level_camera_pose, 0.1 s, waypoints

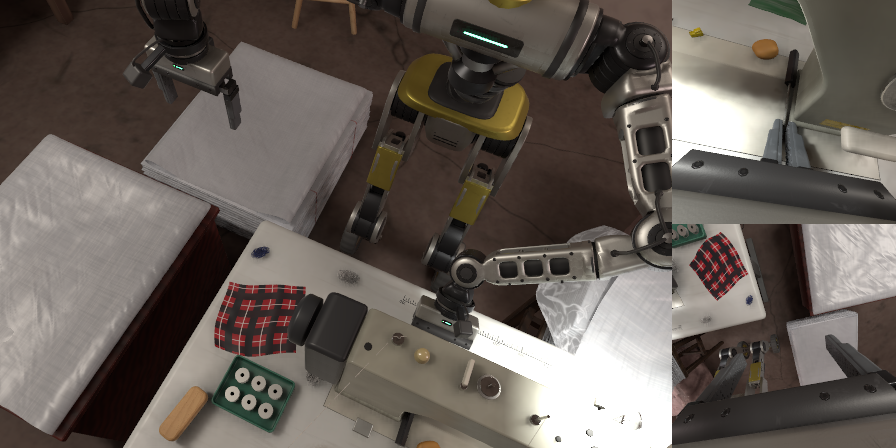R -185 606 533, 0 100 0, -91 0 41, 110. L 219 910 190, -28 71 -65, -92 0 40, 7. Camera 926, 5 88 47, 100 -5 0
R454651383500600500409500541110 L555727298472571435408500540007

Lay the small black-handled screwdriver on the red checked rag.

L555728297473571435408500539000
